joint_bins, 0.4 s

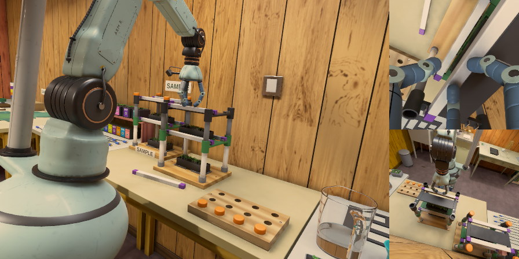R joints -8 10 97 -1 64 9, 449 65 317, 1 0 -100, 100 0 1, 37, tips 0 -26 147, 23 13 146, -23 12 146. Torso joints 271. Base. Camera -312 -557 401, 78 60 -19, 62 -78 8

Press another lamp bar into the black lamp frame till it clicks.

128 132 131 128 122 128 70 128 128 128 128 128 128 128 129 129 128 128 128 128
